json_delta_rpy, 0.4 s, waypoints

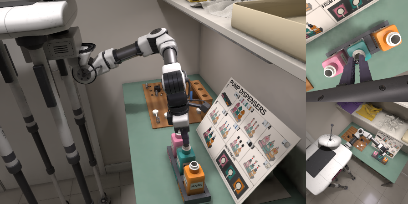R 590 -417 174, 17 -4 -99, -26 -96 0, 11. Base. Camera 406 -1012 703, 11 85 -52, 98 -17 -6

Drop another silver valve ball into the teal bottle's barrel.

{"arm": {"position": {"x": 2.8, "y": -5.0, "z": -10.8}, "rotation": {"roll": 0.0, "pitch": 0.0, "yaw": -0.1}, "grip": 0.20}, "base": {"forward": -0.1, "left": -0.1, "turn_left": 0.0}}
